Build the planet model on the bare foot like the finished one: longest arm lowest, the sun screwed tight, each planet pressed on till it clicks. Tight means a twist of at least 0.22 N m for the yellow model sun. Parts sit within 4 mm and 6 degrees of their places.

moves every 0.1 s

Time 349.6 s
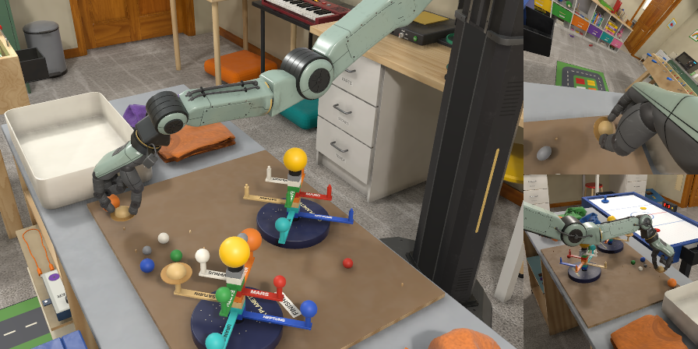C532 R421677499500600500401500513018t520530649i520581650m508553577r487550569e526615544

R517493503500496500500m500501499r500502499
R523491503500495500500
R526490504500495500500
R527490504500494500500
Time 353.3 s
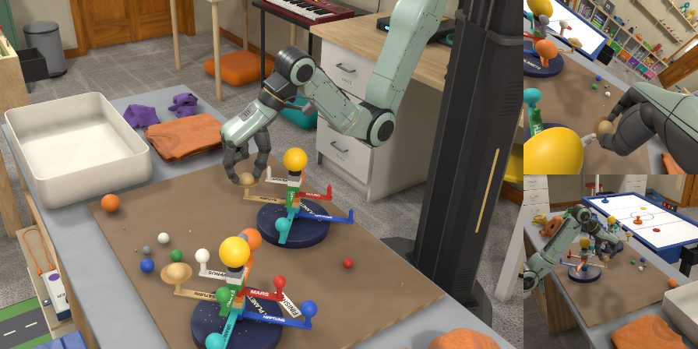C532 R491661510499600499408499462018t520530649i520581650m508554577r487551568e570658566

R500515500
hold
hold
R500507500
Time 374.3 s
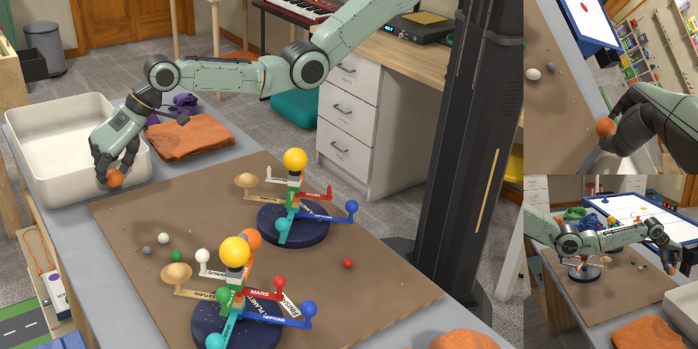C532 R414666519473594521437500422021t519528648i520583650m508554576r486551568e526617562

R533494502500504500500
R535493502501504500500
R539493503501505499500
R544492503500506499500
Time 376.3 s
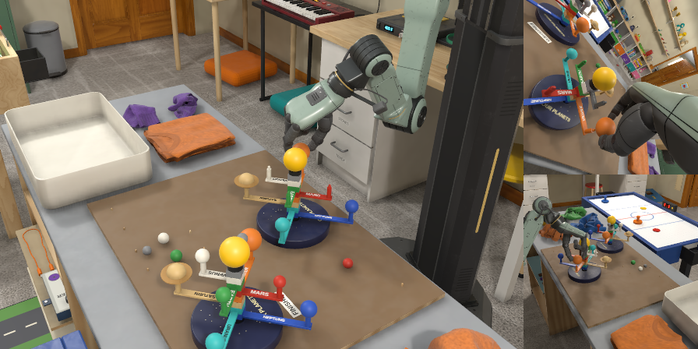C532 R523654528486594531408499461021t520528649i520583650m508554576r486551568e594656578

R503501500
hold
hold
R501502499
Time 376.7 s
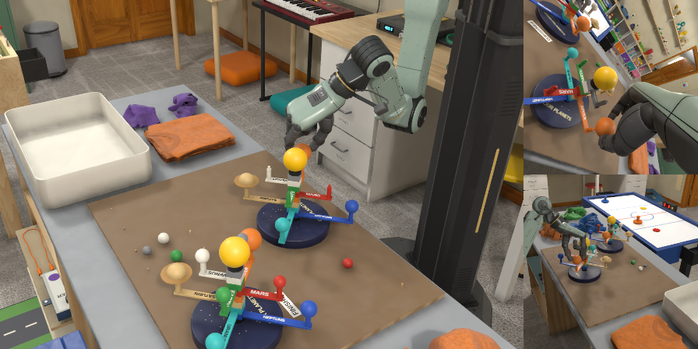C532 R524654527487594532407500462021t520528649i520583650m508554576r486551568e594656578

R501505499
R501505500
R501504500
R500504500
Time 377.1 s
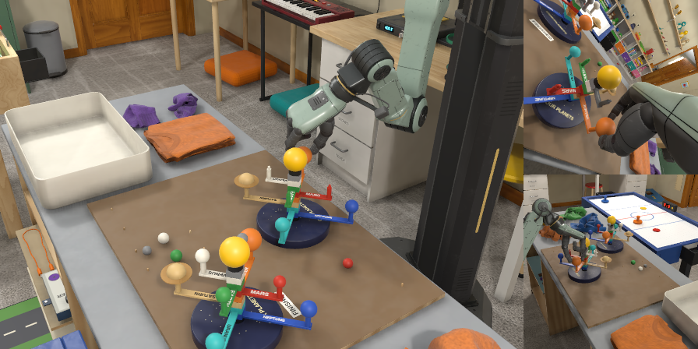C532 R524656527487594532408500462021t520528649i520583650m508554576r486551568e595656579

R500504500t500508498i501491498
hold
hold
hold
R500501500t501512498i502489498
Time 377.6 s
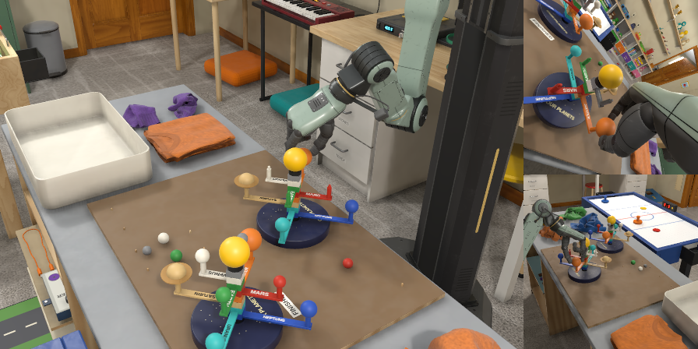C532 R524657527487594532408500462022t520528649i520583650m508554576r486551568e595656580

R500503500t501522495i503480495m500500502r500500501
R500504500t503531491i505471490m500500501
R500504500t503529491
R500507500t504529492i504471491m500500499r500500499
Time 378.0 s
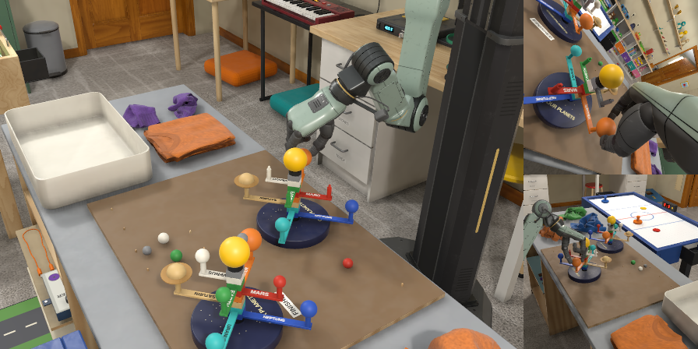C532 R524658527486594532407499462020t517529648i521582650m508554577r486551569e595656580

R500510500i504472491
R500512501t506528492m500500499
R500513501t505527492i504474492
Rt506526493i504475493
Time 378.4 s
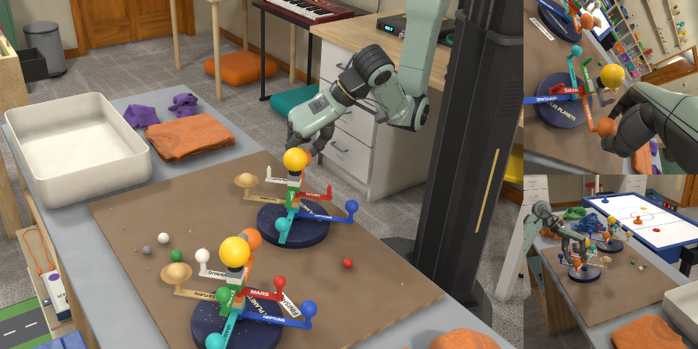C532 R524659527486594531407499462020t515529648i520582650m508554576r486551568e596656581

hold
Rt507528493i504473492
hold
R499511502
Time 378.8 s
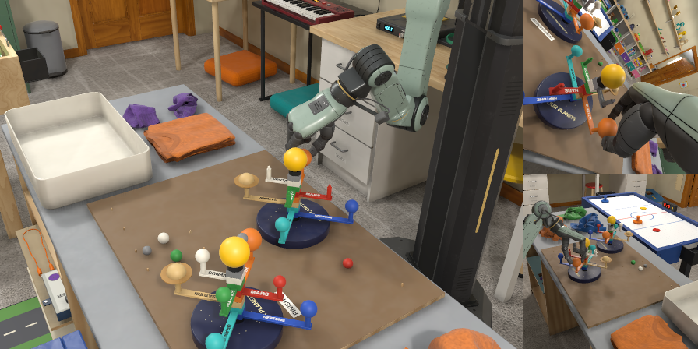C532 R524659527486594531407499462020t514529648i520582650m508554576r486551568e596656581

R499506502
R499500502
R500497502
R500496501t506526493i504475493
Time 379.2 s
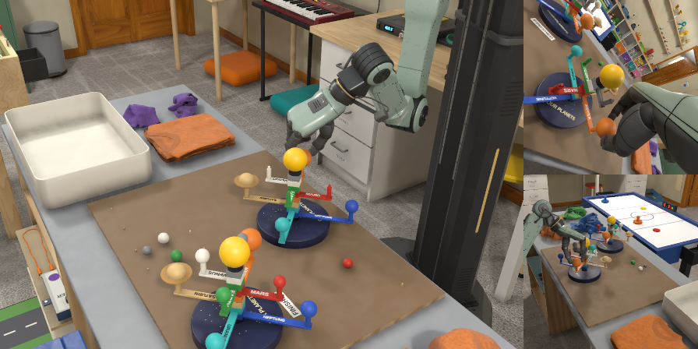C532 R524658527487594532408500462020t516529648i520582650m508554576r486551568e595656580

R500496501t504524494i503477494
Rt503521494i503480494
Rt502518495i503482495
Rt501515496i502485496
Rt500511498i501489498
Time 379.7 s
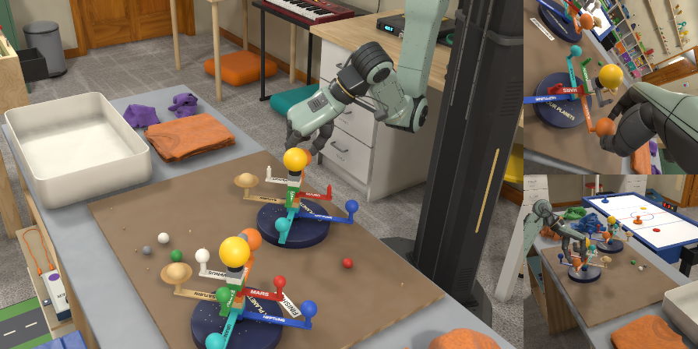C532 R524657527487594532408500462020t518529648i520582650m508554576r486551568e595656580

Rt500504499i500496499
Rt500499500i500501500
hold
Rt500499500i500501500
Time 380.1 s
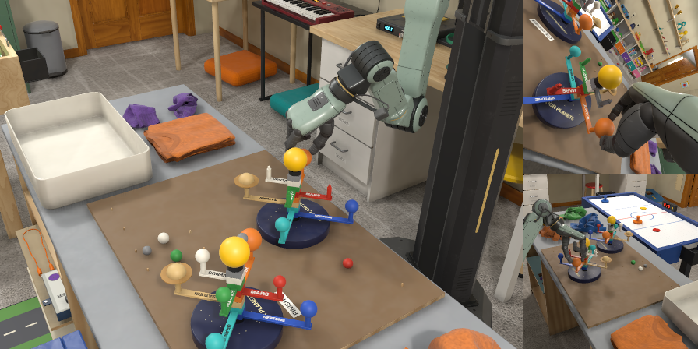C532 R524657527487594532408500462022t518528648i520584650m508554576r486551568e595656580

Rt500499500i500501500
Rt500497500i500503500
Rt501494500i500506500m500499504r500499503
Rt501492500i500508500m500500507r500498507
Rm500500507r500497508
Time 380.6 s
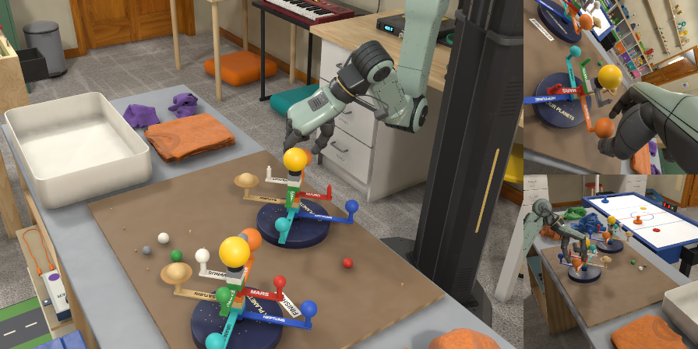C532 R524657527487594532408500462032t519521648i520591650m508553581r487549573e595656580

Rt501497500m500500507r500499507
Rm500499506r500500505
R500498500m500499505r500500503
R500489500
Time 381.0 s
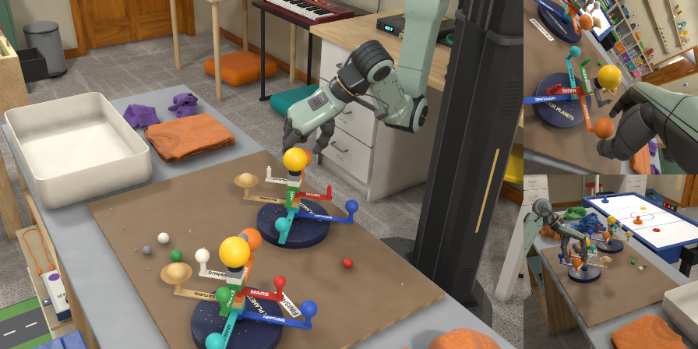C532 R524656527487594532408500462034t519519648i520592650m508552589r487549579e595656579

R497480498r500500501
R484476489
R469476479
R459479471
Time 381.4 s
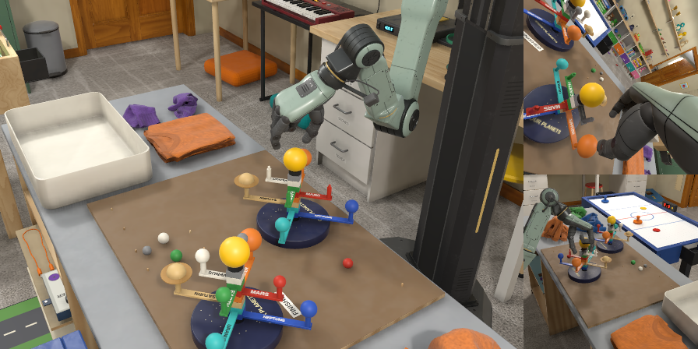C532 R515646521487594532407500462034t519519648i520592650m508552589r487549580e586653568

R453483467
R451490466498503500500
R451498467496506499500
R452510468494510499500
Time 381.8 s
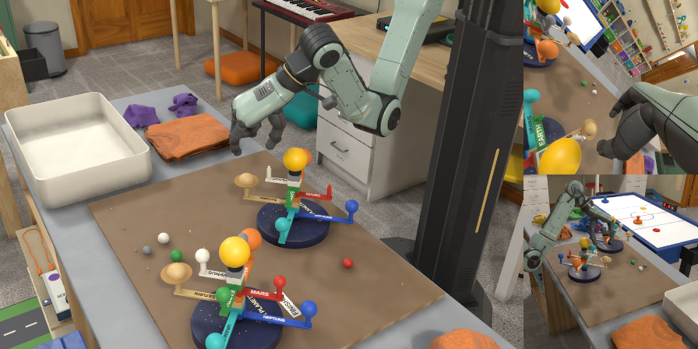C532 R493643505491595530405501469034t519519648i520593650m508552589r487549580e570644552

R454520470493513500500
R459528473492515500500
R463533475490516500500
R466536478490517501500
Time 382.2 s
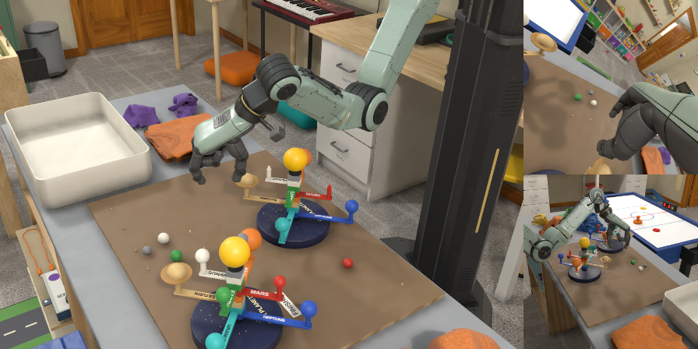C532 R476655493500598520400501492034t519519648i520593650m508552589r487549580e560636545

R469538480490518501500
R472537482490517502500
R475534484491515502500
R476532485492514503500
